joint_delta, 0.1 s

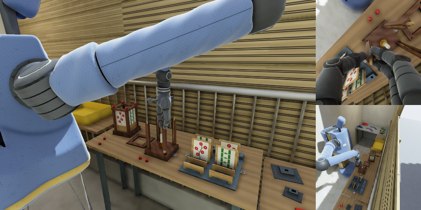R joints 116 43 -114 133 -71 9 121, 563 -174 206, 2 4 -100, 54 84 4, 7, tips 0 -16 175, 15 13 177, -15 14 177. Torso joints 662. Base. Camera -55 -762 595, 66 68 -31, 70 -71 -4

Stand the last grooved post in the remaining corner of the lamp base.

R497504498501500495496493t500525487i500480491m500480490 B500500500
